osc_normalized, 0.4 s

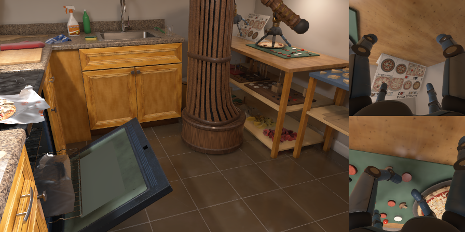R 547 -201 850, 0 0 -100, 87 49 0, 41, tips 0 -31 163, 146 0 157, 0 30 163, -146 0 157. L 687 302 946, 58 10 -81, -68 60 -42, 195, tips 0 110 179, 110 0 179, 0 -110 179, -110 0 179. Base. Camera -1848 -1466 1353, 61 66 -43, 74 -68 0

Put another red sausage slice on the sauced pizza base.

[-0.013, 0.000, -0.031, 0.003, 0.000, -0.005, 0.57, 0.000, 0.000, 0.000, 0.000, 0.000, 0.000, 0.000, 0.000, 0.000, 0.000, 0.000, 0.000, 0.000, 0.000, 0.000, 0.000, 0.000, 0.000, -1.00, 0.000, 0.000, 0.000, 0.000, 0.000, 0.000, 0.000, 0.000, 0.000, 0.000, 0.000, 0.000, 0.000, 0.000, 0.000]
